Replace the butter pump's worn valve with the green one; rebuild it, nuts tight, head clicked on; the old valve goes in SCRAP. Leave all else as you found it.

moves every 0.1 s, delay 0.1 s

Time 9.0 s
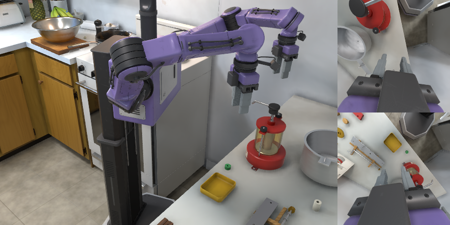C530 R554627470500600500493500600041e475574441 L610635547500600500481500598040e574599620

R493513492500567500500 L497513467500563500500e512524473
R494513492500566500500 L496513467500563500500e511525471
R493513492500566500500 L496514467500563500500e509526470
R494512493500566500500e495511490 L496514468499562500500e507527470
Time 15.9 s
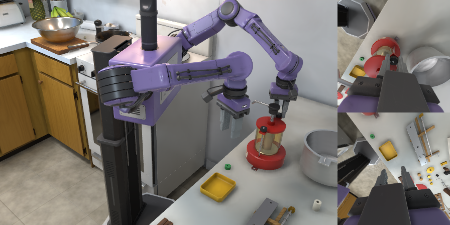C530 R546642461500600500549500413041e468586430 L607666525500600499600500498022e562580589

hold
L500500501501498500500
hold
hold
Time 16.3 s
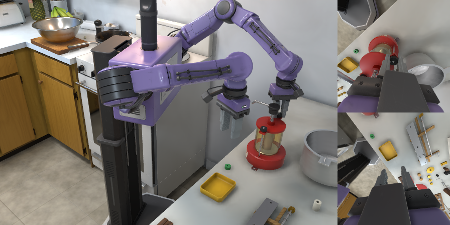C530 R546642461500600500549500413041e468586430 L607666525500600499600500507022e560579587

hold
L500500501501502500510e496497495
L500500501501506500500e495497493
L499499500500526500500e494496493
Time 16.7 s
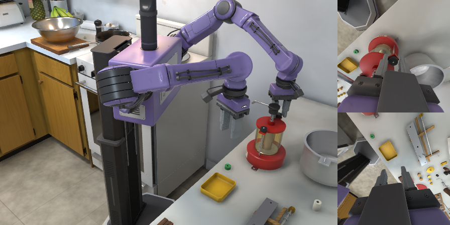C530 R546642461500600500549500413041e468586430 L608666526500600500600500505032e560578586

L499499499500547500500
L499499499500564500500
L500500500500571500500
L501500501500574500500e517514520
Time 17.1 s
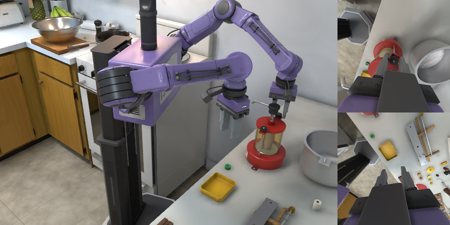C530 R546642461500600500549500413041e468586430 L607666525500600500583500445032e561580588

L501501501500575500500
L500500500500575500500
L500500500500575500500e517519518
L500500500500575500500
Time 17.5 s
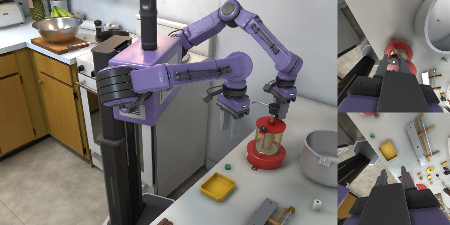C530 R546642461500600500549500413041e468586430 L607666525500600500510500401032e567585594

L500500501500575500500e516522516
L500500501500574500500
L500500500500574500500e513523513
L500500500500574500500
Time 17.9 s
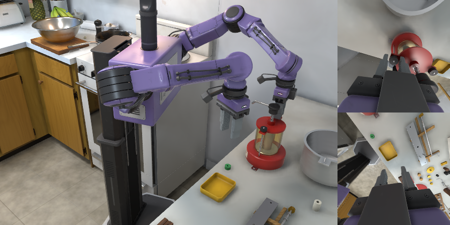C530 R546642461500600500549500413041e468586430 L607666526500600500430500428032e572592599

L500500500500575500500
L500500500500575500500e510522508
L500500500500575500500
L500500500500575500500e509524506
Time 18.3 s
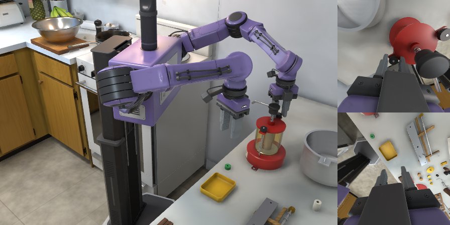C530 R546642461500600500549500413041e468586430 L607666525500600500400500508032e576600602

L500500500500574500500
L500500500500574500500e507523505
L500500500500575499500
L500500500500575500500e506524502
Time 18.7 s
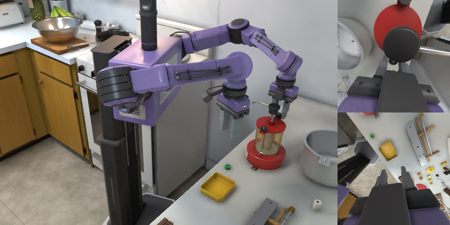C530 R546642461500600500549500413041e468586430 L607666525500600500443500582032e578607604

L500501501500575500500
L500501500500575500500
L500500500500575500500e503521501
L499500500500575500500
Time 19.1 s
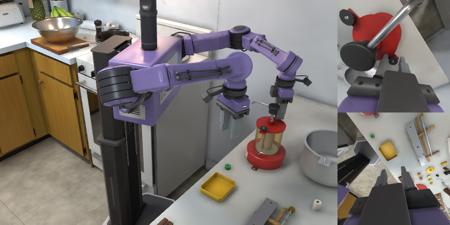C530 R546642461500600500549500413041e468586430 L607666526500600500527500596032e579614605

L500500500500574500500e502522500
L500500500500574500500
L500500500500575500500e502525497
L500500500500575500500e500527498
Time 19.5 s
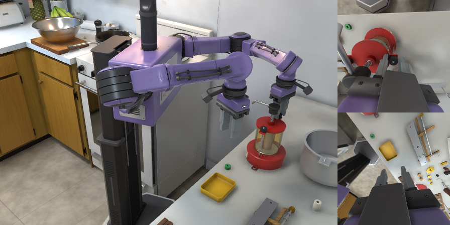C530 R546642461500600500549500413041e468586430 L607666526500600500591500541032e580621604

L500500500500571500500
L500501500500550500500
L500500500500527500500
hold
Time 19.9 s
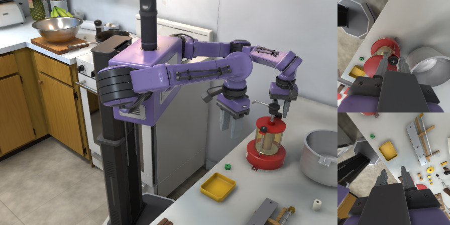C530 R546642461500600500549500413041e468586430 L607666525500600500597500477032e580627603

hold
hold
hold
L500500500500498500468
L500500500500494500500e500502499
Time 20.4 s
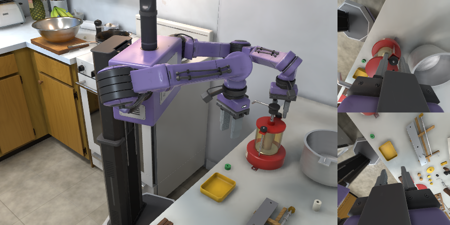C530 R546642461500600500549500413041e468586430 L607666526500600500597500476030e580627603

L499500500500475500500
L499500500500453500500
L499500500500435500500e500482504
L499500500500428500500
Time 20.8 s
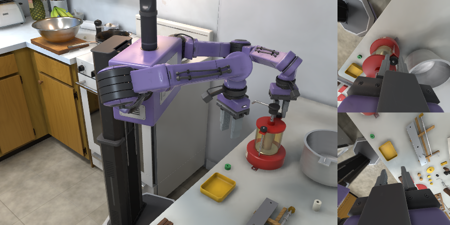C530 R546642461500600500549500413041e468586430 L607666526500600500600500509023e580624604

L500500500500426500500e499480503
L500500500500425500500e499479501
L500500500500425500500
L500500500500425500500e498481501
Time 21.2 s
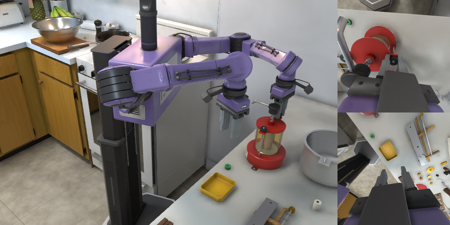C530 R546642461500600500549500413041e468586430 L607666525500600500557500582023e580617604

L500500501500425500500
L500500501500425500500e497481500
L500500501500425500500
L500500501500425500500e496480498
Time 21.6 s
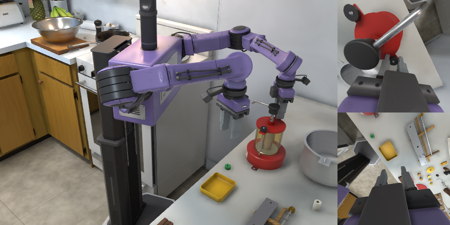C530 R546643461500600500549500413041e468586430 L607666525500600500474500596023e579610604

L500500501500425500500
L500500501500425500500e495480495
L500500501500425500500
L500500501501425500500e492479495
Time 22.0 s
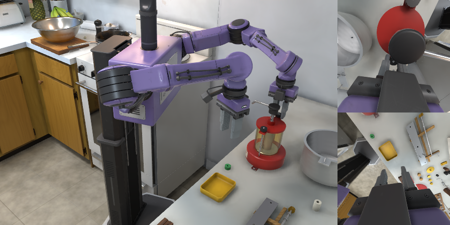C530 R546643461500600500549500413041e468586430 L607666525500600500409500541023e577603603

L500500502501426500500
L499500502501426500500e491479494
L499500502500425500500
L499500502500425500500e490479490
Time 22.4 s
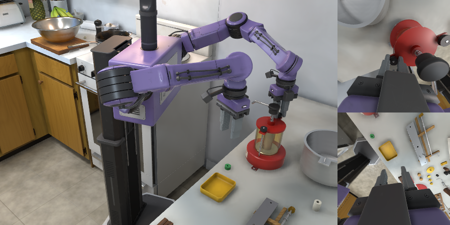C530 R546642461500600500549500413041e468586430 L608666525500600500410500456023e574596601

L499500502500425500500
L499500501500425500500e488480487
L499500501500425501500
L499500501500425501500e486481485
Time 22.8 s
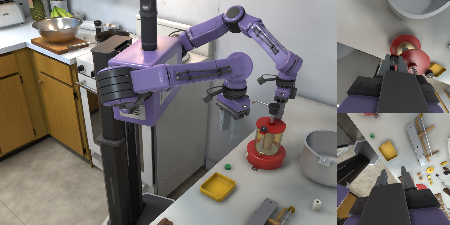C530 R546642461500600500549500413041e468586430 L608666525500600500477500403023e570588597

L499500501500426501500
L499500501500426500500e485482483
L499500501501426500500
L499501501501425500500e483485481
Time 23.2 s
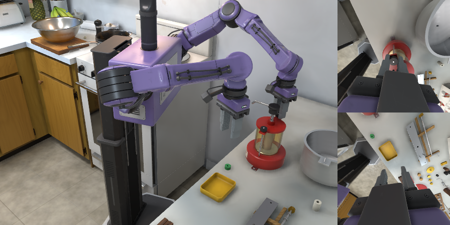C530 R546642461500600500549500413041e468586430 L608666525500600500560500420023e564582592

L499501501501425500500
L499501501501429500500e475485470
L499501501501450500500
L499501500501473500500
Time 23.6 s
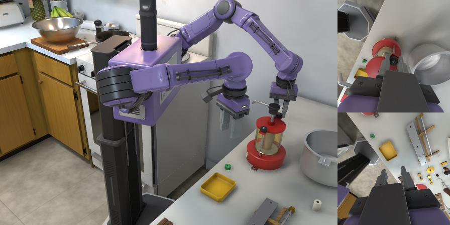C530 R546642461500600500549500413041e468586430 L607666526500600499600500493023e557577583

hold
hold
hold
hold
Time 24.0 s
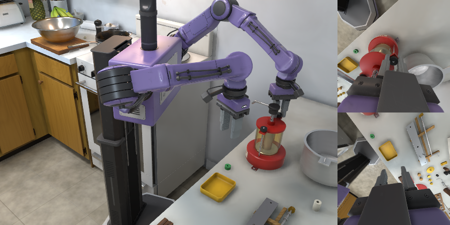C530 R546642461500600500549500413041e468586430 L607666526500600500600500507023e556576582

L500501500500502500510e497499496
L500501500500506500509e495498494
L500500500500526500500
L499499500500547500500
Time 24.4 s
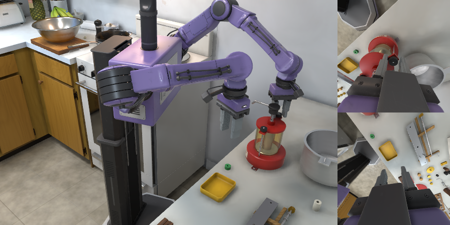C530 R546642461500600500549500413041e468586430 L607666525500600500600500503032e555576581

L500499501500564500500
L500500501500572500500
L500500500500574500500
L500500500500575500500e519514522
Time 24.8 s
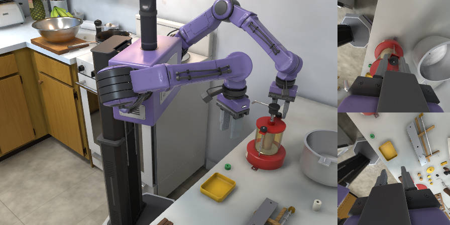C530 R546642461500600500549500413041e468586430 L607666526500600500577500436032e560578587

L500500500500575500500
L500500500500575500500
L500500500500575500500e518519519
L500500500500574500500
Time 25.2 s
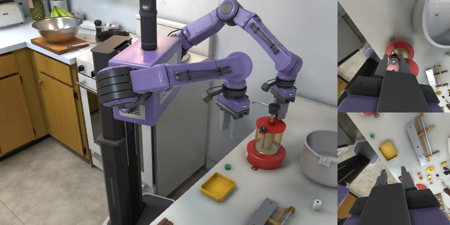C530 R546642461500600500549500413041e468586430 L607666525500600500499500400032e566584593

L500500500500574500500
L500500500500574500500e515521514
L500500500500575500500
L500500501500575500500
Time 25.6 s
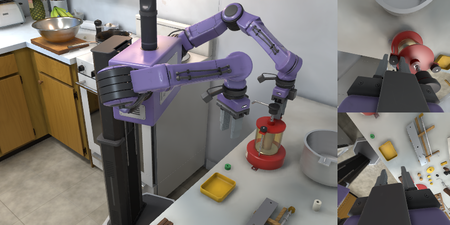C530 R546642461500600500549500413041e468586430 L607666525500600500423500436032e571591599

L501500501500575500500e512523511
L500500500500575500500
L500500500500574500500e510524508
L500500500500574500500
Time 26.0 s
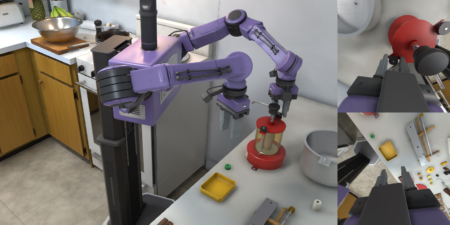C530 R546642461500600500549500413041e468586430 L607666526500600500402500519032e575598602

L500500500500574500500e508523506
L500500500500575500500
L500500500500575500500e507523504
L500500500500575500500
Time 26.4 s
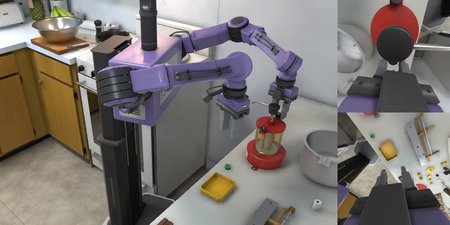C530 R546642461500600500549500413041e468586430 L607666526500600500452500588032e578606604

L500500500500575500500
L500500500500575500500e504522503
L500500500500575500500
L500501500500574500500
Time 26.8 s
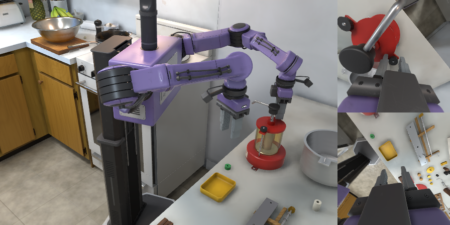C530 R546642461500600500549500413041e468586430 L607666525500600500537500593032e579613604

L500500500499574500500e503522501
L499500500499575500500e503527500
L500500500500575500500
L500501501500571500500e502525498
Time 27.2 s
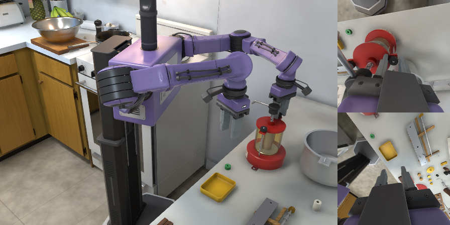C530 R546642461500600500549500413041e468586430 L607666525500600500595500531032e580621604

L500500500500550500500
L500500500500527500500
hold
hold
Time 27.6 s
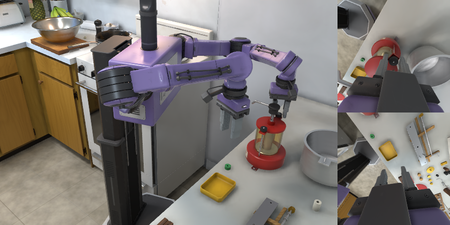C530 R546642461500600500549500413041e468586430 L608666526500600500597500476032e580625604

hold
hold
L500500500500498500467
L500500500500494500500
L499500500500475500500
